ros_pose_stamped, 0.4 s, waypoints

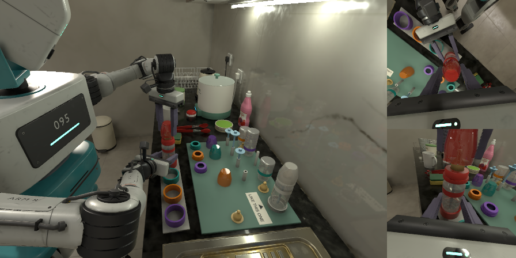R 323 293 57, 20 91 -37, 97 -22 -1, 54. L 322 293 185, 0 0 -100, -90 44 0, 55. Base. Camera 498 -359 589, -9 86 -51, 99 12 3
right_pose: {position: {x: 0.3228, y: 0.2934, z: 0.0569}, orientation: {x: -0.648, y: -0.515, z: -0.437, w: 0.352}}
right_gripper: {position: 0.0535}
left_pose: {position: {x: 0.3218, y: 0.2934, z: 0.1847}, orientation: {x: 0.530, y: -0.848, z: -0.001, w: 0.001}}
left_gripper: {position: 0.0552}
base: {forward: 0.0000, left: 0.0000, turn_left: 0.000}

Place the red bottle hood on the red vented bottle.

right_pose: {position: {x: 0.3230, y: 0.2931, z: 0.0561}, orientation: {x: -0.647, y: -0.515, z: -0.439, w: 0.351}}
right_gripper: {position: 0.0439}
left_pose: {position: {x: 0.3218, y: 0.2934, z: 0.1727}, orientation: {x: 0.548, y: -0.836, z: -0.001, w: -0.004}}
left_gripper: {position: 0.0540}
base: {forward: -0.0005, left: 0.0001, turn_left: 0.000}
